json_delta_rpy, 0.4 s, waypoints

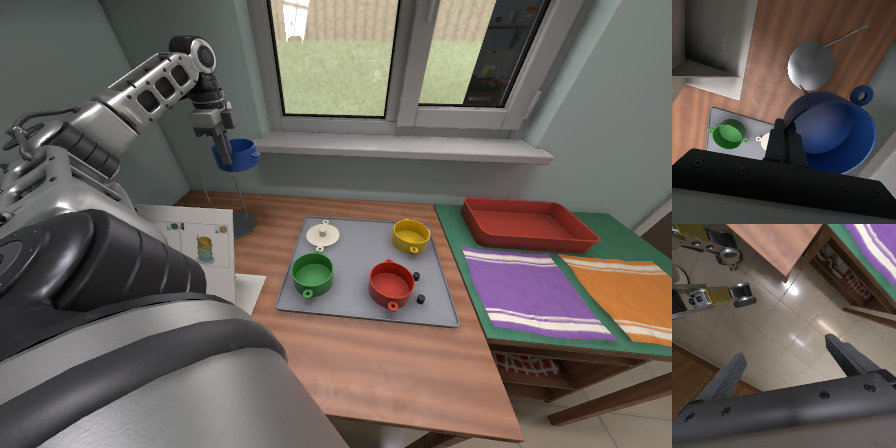R 331 -240 1074, 0 0 -100, 100 0 0, 110. L 289 637 1082, 0 -1 -100, 71 70 0, 4. Base. Head 45 40. Camera 100 60 1321, 54 54 -64, 71 -71 0

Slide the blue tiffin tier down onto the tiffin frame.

{"right": {"position": {"x": -0.2, "y": 0.0, "z": 0.1}}, "left": {"position": {"x": -47.5, "y": 69.7, "z": -14.1}, "rotation": {"roll": 0.5, "pitch": 0.0, "yaw": 4.8}, "grip": 0.00}}
